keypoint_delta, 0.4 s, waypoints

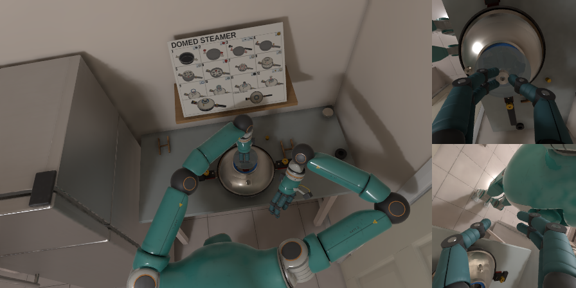R 100 1078 369, -31 81 -49, -64 -56 -53, 44, tips 0 -31 145, 12 30 146, -12 30 147. L -15 1144 637, -1 100 0, 11 0 99, 14, tips 0 15 145, 12 -16 147, -12 -15 146. Base. Camera 2178, -10 85 52, 99 12 0

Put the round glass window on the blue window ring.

R501499500502503502497498498t500500501i500501500m500500500 L498510498499500487501500513t500486494i500513495m500510496 B500500500
